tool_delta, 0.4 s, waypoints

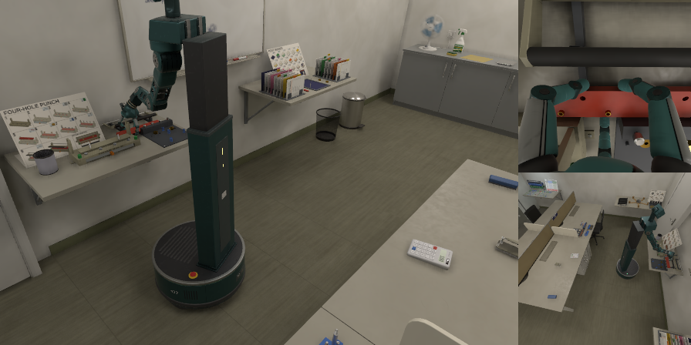R -747 927 2016, -10 99 10, 95 7 29, 64, tips 0 -35 151, 28 16 153, -46 26 153. Base. Camera 950, 1 52 86, 100 -2 0

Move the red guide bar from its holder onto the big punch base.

R486480499500500500509t500485501i514508500m502499500 B500500500
